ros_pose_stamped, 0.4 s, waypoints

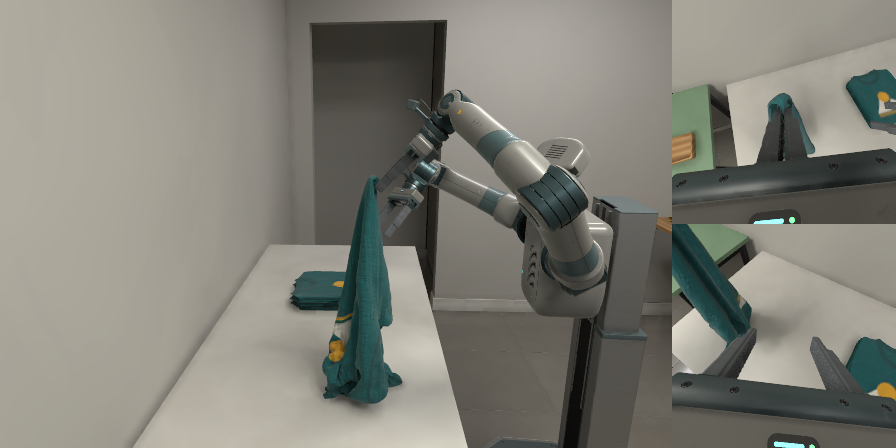R 591 -46 373, 55 46 -70, 53 -84 -13, 86. L 576 258 584, 67 -11 -73, -12 -99 4, 4. Base. Camera 518 1470 819, 14 -95 -27, -99 -14 -1
right_pose: {position: {x: 0.5907, y: -0.0459, z: 0.3734}, orientation: {x: -0.892, y: -0.235, z: -0.350, w: 0.163}}
right_gripper: {position: 0.0859}
left_pose: {position: {x: 0.5761, y: 0.2576, z: 0.5840}, orientation: {x: 0.929, y: -0.047, z: 0.365, w: 0.039}}
left_gripper: {position: 0.0040}
base: {forward: 0.0000, left: 0.0000, turn_left: 0.000}

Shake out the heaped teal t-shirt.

right_pose: {position: {x: 0.5868, y: -0.0548, z: 0.3788}, orientation: {x: -0.852, y: -0.271, z: -0.407, w: 0.189}}
right_gripper: {position: 0.0860}
left_pose: {position: {x: 0.5879, y: 0.2477, z: 0.6862}, orientation: {x: 0.886, y: -0.063, z: 0.457, w: 0.051}}
left_gripper: {position: 0.0000}
